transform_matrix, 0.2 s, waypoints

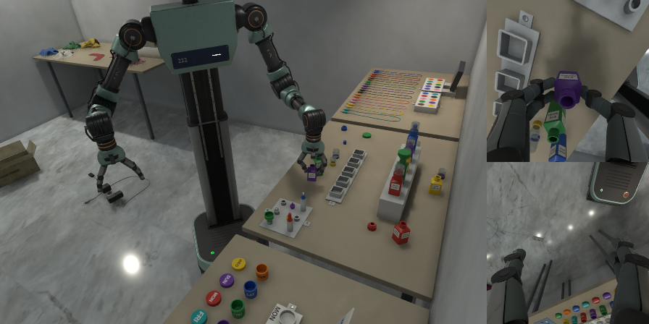R 410 -387 222, 0 0 -100, -21 98 0, 126, tips 0 -75 146, 12 74 147, -12 74 147. L 420 355 88, 0 -1 -100, -44 -90 1, 32, tips 0 25 145, 12 -25 146, -12 -25 146. Base. Camera 1466 -117 897, -82 15 -55, 24 97 -9
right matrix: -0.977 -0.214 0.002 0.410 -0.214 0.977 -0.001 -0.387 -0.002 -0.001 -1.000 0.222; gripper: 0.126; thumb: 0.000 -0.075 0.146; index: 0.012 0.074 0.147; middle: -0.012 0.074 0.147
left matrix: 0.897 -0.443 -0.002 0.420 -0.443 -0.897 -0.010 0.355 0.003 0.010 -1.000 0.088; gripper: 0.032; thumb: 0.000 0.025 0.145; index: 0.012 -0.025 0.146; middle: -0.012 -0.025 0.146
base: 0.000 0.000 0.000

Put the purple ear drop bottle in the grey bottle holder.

right matrix: -0.977 -0.214 0.002 0.410 -0.214 0.977 0.000 -0.386 -0.002 -0.001 -1.000 0.222
left matrix: 0.859 -0.513 -0.003 0.431 -0.513 -0.859 -0.009 0.408 0.002 0.009 -1.000 0.092; gripper: 0.018; thumb: 0.000 0.005 0.137; index: 0.012 -0.009 0.141; middle: -0.012 -0.009 0.141
